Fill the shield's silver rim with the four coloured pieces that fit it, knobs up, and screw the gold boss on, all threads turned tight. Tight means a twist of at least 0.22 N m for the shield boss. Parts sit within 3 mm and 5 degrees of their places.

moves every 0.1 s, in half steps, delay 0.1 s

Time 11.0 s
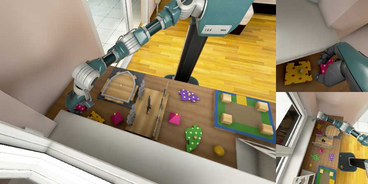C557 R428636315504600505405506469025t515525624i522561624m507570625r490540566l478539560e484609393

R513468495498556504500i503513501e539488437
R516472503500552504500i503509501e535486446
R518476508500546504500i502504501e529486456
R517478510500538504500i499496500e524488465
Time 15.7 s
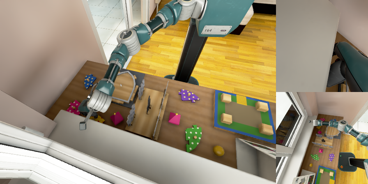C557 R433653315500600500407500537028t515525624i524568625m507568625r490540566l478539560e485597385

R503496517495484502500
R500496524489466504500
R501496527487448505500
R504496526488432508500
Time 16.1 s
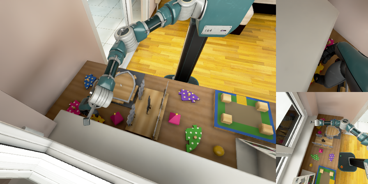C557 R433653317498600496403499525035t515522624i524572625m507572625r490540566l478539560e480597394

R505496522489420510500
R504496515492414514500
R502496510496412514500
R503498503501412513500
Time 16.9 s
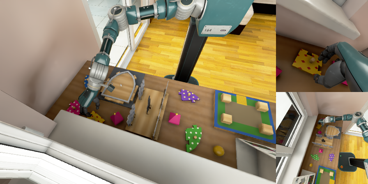C557 R433653321495599486439486422036t515521624i524572625m507572625r490540566l478539560e470589426

R500496496499456506500
R501496498500470504500
hold
R504498502499496502500
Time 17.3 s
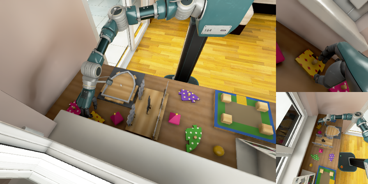C557 R433653320496599486468485407036t515521624i524572625m507572625r490540566l478539560e470589425

hold
hold
R508506493
R510514483500498500500e503508475
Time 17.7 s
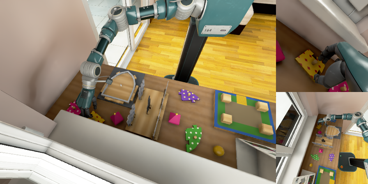C557 R433653320495599485470484406036t515521624i524572625m507572625r490540566l478539560e470590426

R509522475503498499500
R500522476504500500500t500504500i500498500m500498500
R496524479510502498500t500506500i500496500m500495500
R495520482512500497500
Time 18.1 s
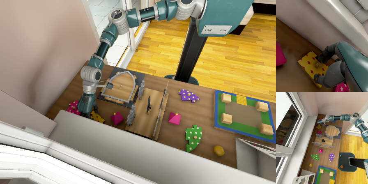C557 R434657316496599486470486406036t515521624i524572625m507572625r490540566l478539560e471592420

R498512486510500498500t500505500i500496500m500495500
R500506491507500499500t500504500i500496500m500495500
R501500498t500504500m500495500
Rt500504500i500496500m500495500
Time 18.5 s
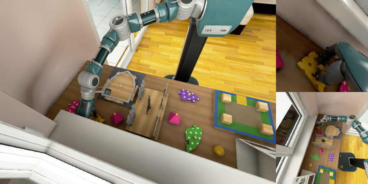C557 R432661312498600494470494405023t515528624i524567625m507566625r490540566l478539560e473595412

Rt500504500i500496500m500495500
Rt500504500i500496500m500495500
Rt500505500i500496500m500495500
Rt500505500i500496500m500495500
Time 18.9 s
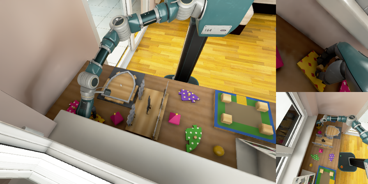C557 R432661312498600495470494405014t515532625i524562625m507560625r490540566l478539560e473595412

Rt500505500i500496500m499500500
Rt500500499i500496500
Rt500500499i500496500
Rt500503499i500501500m500498499
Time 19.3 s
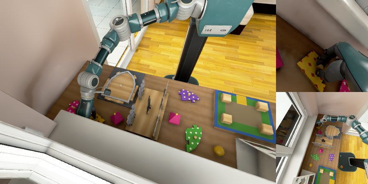C557 R432661312498600495470494405009t515535625i524558625m506559626r490540566l478539560e473595412

R505498504t501508498i500499499m500496498r500501499l500500499
R508490517t501512497i499498499m500495498r500500497l501500497
R512478532500502500500t501511497i499495499m500494498
R517458549498506499500t500508498i499496499m500495498r500500497
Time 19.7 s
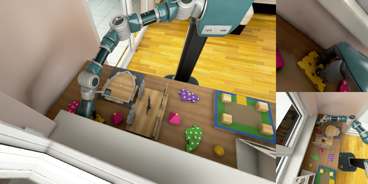C557 R433661313498600495470494405007t515537624i524558625m506558625r490540565l478539559e473595413

R523446565498514499500i499495498r500500497l501501497
R530450575500530500500t501509497m500495498
R538462576501544498500t501511497i499495498m500494498r500500497
R543474574501554498500t501512496r500500497l500500498
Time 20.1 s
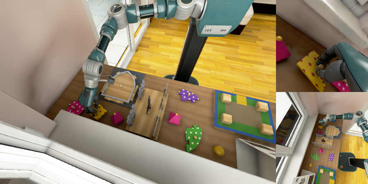C557 R437652326497600494459494409006t515537624i524557625m506558625r490540562l479540555e470586429

R551482571501562498500l500500498
R560488566501568498500r500501497l500500498
R573492561501574498500m499494497l500501498
R587494556500578500500
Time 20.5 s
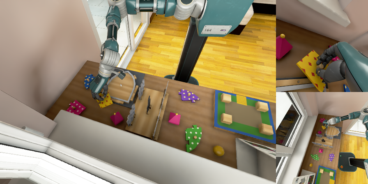C557 R447647341496600496425494435006t515537624i524557625m506558626r490540559l479540553e470579441

R592498550500576500500
R590504543501566498500t501511497m500494497r500501499l500501499
R578514535503550499500
R562522528503536499500
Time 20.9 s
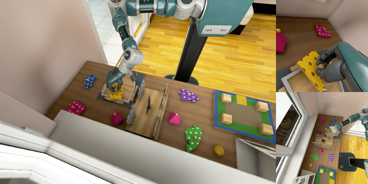C557 R465647351494600497402493481005t515537624i524557625m505558625r490541557l478541551e470582436

R537528516503520499500r499501499
R516528507
hold
R504506502
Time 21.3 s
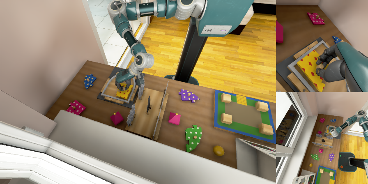C557 R473651355493600498400493498005t515537625i524557625m506557625r490542556l478542551e470586431

R502500501501500498500
hold
hold
hold
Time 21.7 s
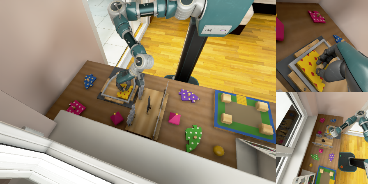C557 R473653355494600499400494498005t515537625i524557625m506558625r490542556l478542551e470586431

hold
hold
R502498501
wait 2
R500500500501498503500
R497502501505496504500
R497504501507496503500
hold
